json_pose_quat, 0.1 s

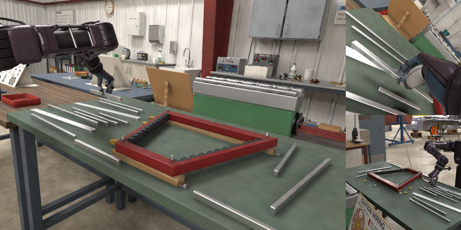R 597 33 114, 0 0 -100, 97 -23 0, 7, tips 13 28 104, 20 48 105, 5 48 105, -8 34 48, -18 34 44. Base. Camera -202 -795 335, 84 48 -27, 51 -86 7
{"arm": {"position": [0.597, 0.033, 0.114], "rotation": [0.000, 0.784, 0.620, -0.002], "gripper": 0.007, "thumb": [0.013, 0.028, 0.104], "index": [0.020, 0.048, 0.105], "middle": [0.005, 0.048, 0.105], "ring": [-0.008, 0.034, 0.048], "little": [-0.018, 0.034, 0.044]}, "base": [0.000, 0.000, 0.000]}

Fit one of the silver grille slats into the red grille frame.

{"arm": {"position": [0.596, 0.033, 0.115], "rotation": [0.000, 0.784, 0.620, -0.001], "gripper": 0.000, "thumb": [0.014, 0.041, 0.099], "index": [0.019, 0.041, 0.102], "middle": [0.005, 0.041, 0.102]}, "base": [-0.011, -0.042, -0.110]}
